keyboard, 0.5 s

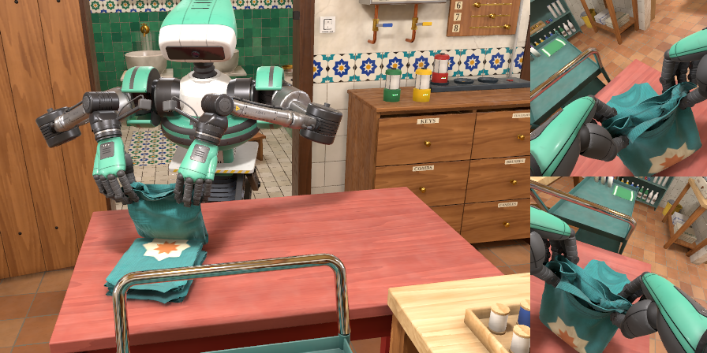R -307 466 1098, 28 94 21, -1 22 -97, 4, tips 14 40 123, 20 59 125, 3 58 125, -12 52 122, -28 54 109. L -188 468 1085, -23 93 27, 18 -23 96, 3, tips 17 -38 124, 25 -56 126, 3 -56 125, -13 -50 121, -27 -52 109. Base. Camera 644, -1 36 93, 100 1 0

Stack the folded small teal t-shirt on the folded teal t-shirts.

R> a3 f15 s30 i4 l1 x4 L> a3 f15 s29 i3 x3
